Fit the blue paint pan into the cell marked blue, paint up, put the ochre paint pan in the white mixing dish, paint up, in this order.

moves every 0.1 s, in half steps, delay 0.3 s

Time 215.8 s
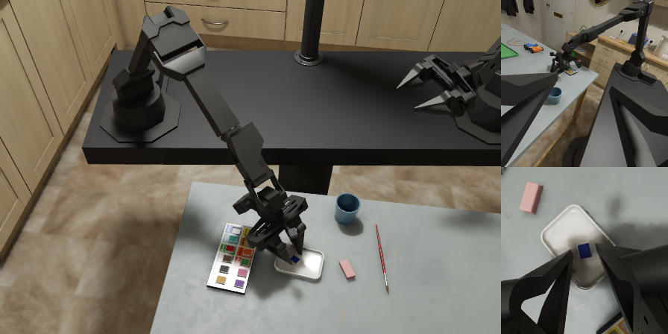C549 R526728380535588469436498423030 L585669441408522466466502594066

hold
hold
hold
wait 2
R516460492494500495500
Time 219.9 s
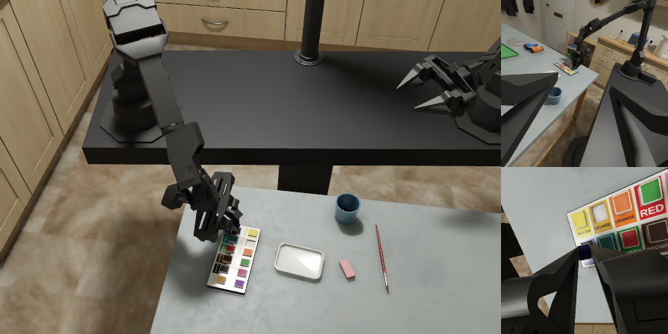C549 R494725400536592516481524405015 L585669441408522467466502594066

R509488482
R508488483493500497500
R503490486492500496500
R502490489483500490500
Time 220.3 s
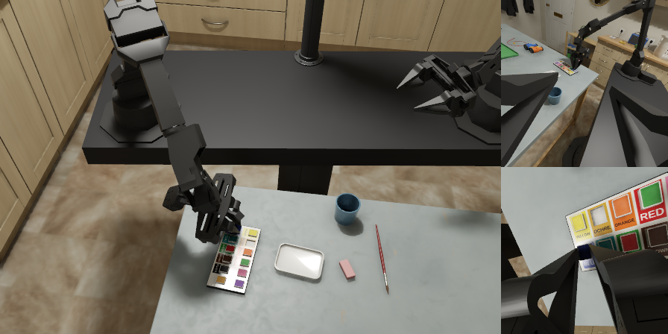C549 R495726399536592516481524405015 L585669441408522467466502594066

R500492493475500485500
R498490497469502483500
R498490497465504480500
R496492498465504480500
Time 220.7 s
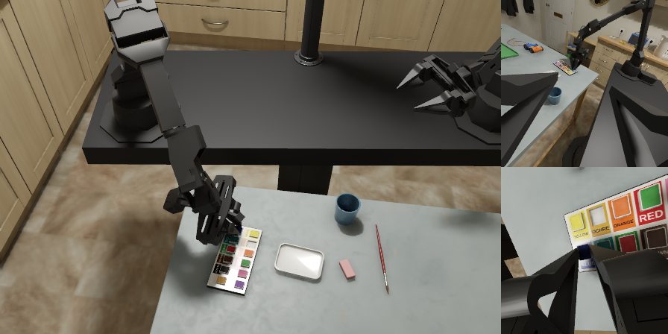C549 R496727399539591512483519403015 L585669441408522467466502594066

R496492498469504483500
R493492497478504489500
R493490497
hold
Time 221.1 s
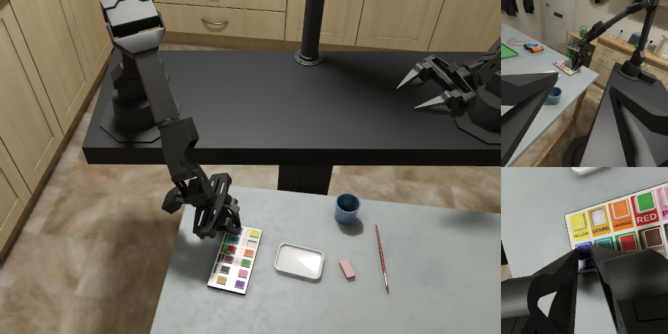C549 R496727399547588498484505401015 L585669441408522467466502594066

R495490496
hold
R495490496497502499510
R495490496497502499508
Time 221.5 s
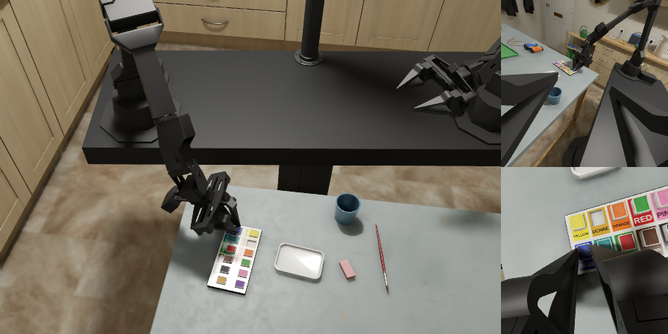C549 R496727399550586491483500401015 L585669441408522467466502594066

hold
hold
hold
hold
R503472486493502497500
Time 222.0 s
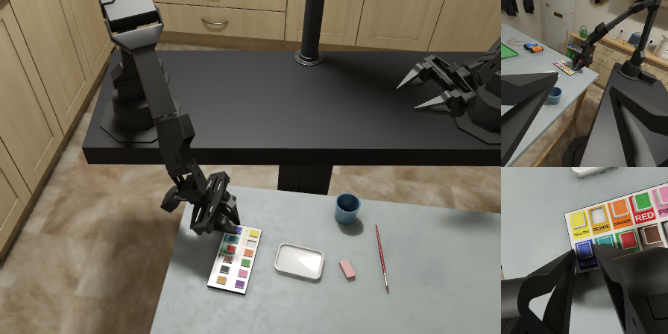C549 R495728400549586491483500401023 L585669441408522467466502594066

R506458481492502496500
R508446480
R508436476491502494500
R503422454489500491500
R494414431487500485500
R480426400490500482500
R468444374490502482500
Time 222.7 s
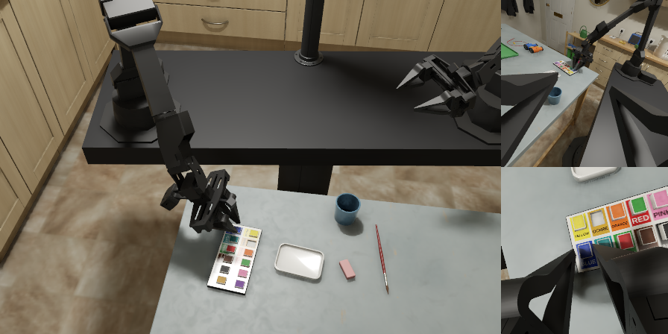C549 R495725399550586491483500402023 L585669441408522467466502594066

R463470361493502483500
R463488361493502483500
R470498380492500481500
R480506410492500484500
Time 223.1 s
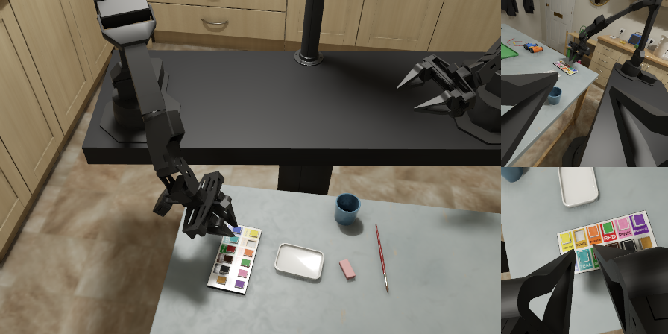C549 R493717386556582489483498401023 L585669441408522467466502594066

R487508446494502487500
R495506472
R500498486497502495500
hold
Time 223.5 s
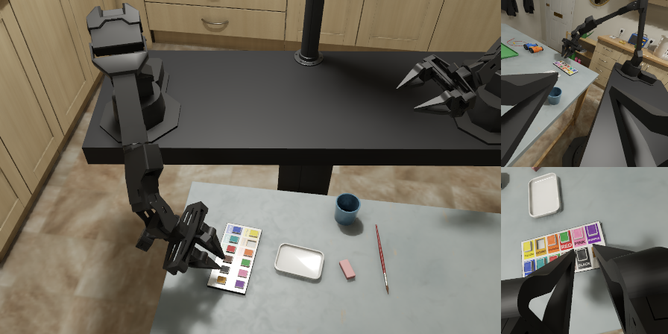C549 R488719371562578488483498401023 L585669441408522467466502594066

hold
hold
hold
hold
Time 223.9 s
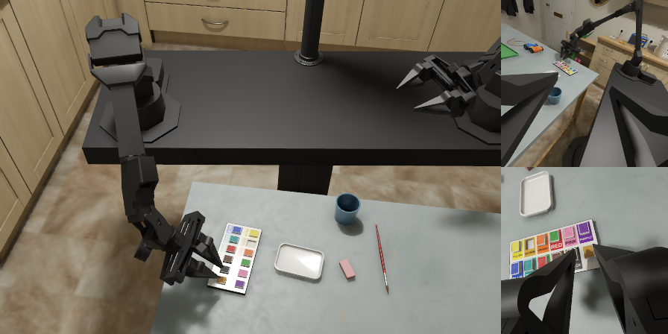C549 R487722369564576488483499401023 L585669441408522467466502594066

hold
R506492484493500497500
R510502483492500498500
R512512485
R510516490494500499500
R511512495
R509506496
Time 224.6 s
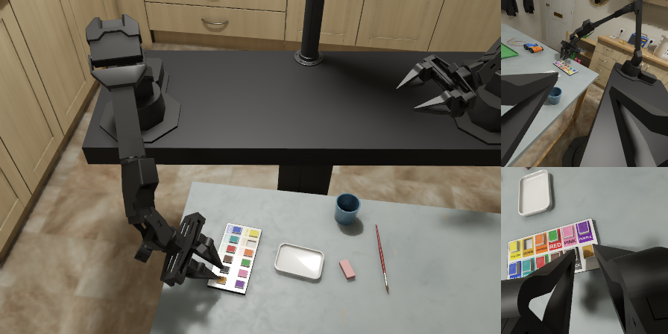C549 R488723369564576488483499402023 L585669441408522467466502594066

R509498496
R509496496
hold
hold
